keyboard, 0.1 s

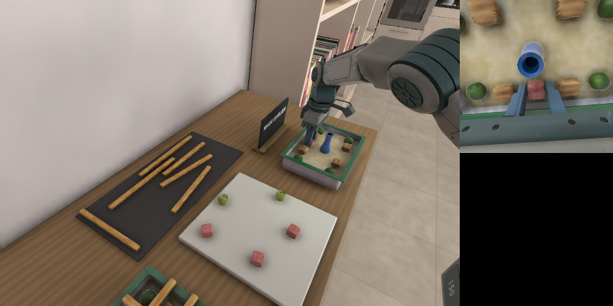R 283 491 706, 0 100 0, -58 0 -82, 29. Base. Camera 537, 3 62 79, 100 -4 0

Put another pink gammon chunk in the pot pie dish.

> a3 r11 s6 e1
